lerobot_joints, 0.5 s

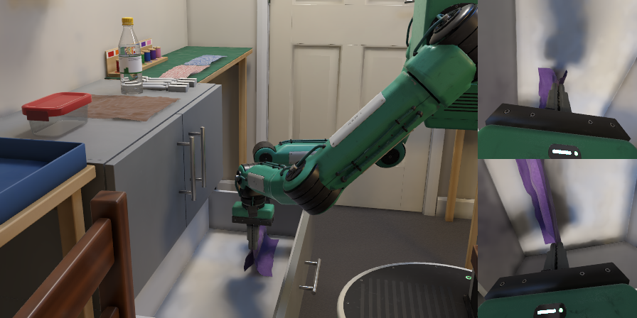R joints 13 10 -17 81 13 -90 105, 537 -227 400, -1 0 -100, 100 0 -1, 2. L joints 43 6 -78 66 45 -76 -29, 533 -30 403, 0 0 -100, 100 0 0, 2. Torso joints 448. Base. Camera 258 1330 1127, 21 -92 -32, -97 -23 0
{"right_j1.pos": 13.1, "right_j2.pos": 10.5, "right_j3.pos": -17.3, "right_j4.pos": 80.6, "right_j5.pos": 13.4, "right_j6.pos": -90.4, "right_j7.pos": 105.1, "right_grip.pos": 2, "left_j1.pos": 42.8, "left_j2.pos": 6.1, "left_j3.pos": -78.3, "left_j4.pos": 65.7, "left_j5.pos": 44.6, "left_j6.pos": -75.8, "left_j7.pos": -29.4, "left_grip.pos": 2, "t1.pos": 447.8, "forward.pos": 0.0, "left.pos": 0.0, "turn_left.pos": 0.0}

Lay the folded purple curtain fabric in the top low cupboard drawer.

{"right_j1.pos": 16.6, "right_j2.pos": 9.3, "right_j3.pos": -17.3, "right_j4.pos": 72.9, "right_j5.pos": 13.2, "right_j6.pos": -86.6, "right_j7.pos": 103.7, "right_grip.pos": 0, "left_j1.pos": 43.5, "left_j2.pos": 2.8, "left_j3.pos": -77.6, "left_j4.pos": 56.5, "left_j5.pos": 45.5, "left_j6.pos": -72.0, "left_j7.pos": -34.1, "left_grip.pos": 0, "t1.pos": 447.8, "forward.pos": 0.0, "left.pos": 0.0, "turn_left.pos": 0.0}
